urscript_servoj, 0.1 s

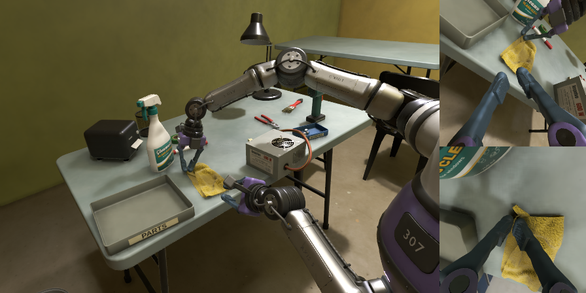R joints -66 141 32 56 -37 54 67, 655 -441 23, 26 16 -95, -92 -27 -29, 2. L joints 56 -3 -65 84 32 -44 -105, 535 -228 64, 48 -78 -40, -31 -58 75, 14. Torso joints 38. Camera 582 389 548, -5 -88 -48, -99 9 -7
servoj([-1.1579, 2.4631, 0.5581, 0.9838, -0.6447, 0.9464, 1.1735]) # right
rq_move(251) # right
servoj([0.9831, -0.0535, -1.1403, 1.4603, 0.5591, -0.7700, -1.8280]) # left
rq_move(220) # left
set_torso([0.038])

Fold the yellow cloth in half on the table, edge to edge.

rq_move(255) # right
servoj([0.9833, -0.0536, -1.1400, 1.4595, 0.5603, -0.7697, -1.8279]) # left
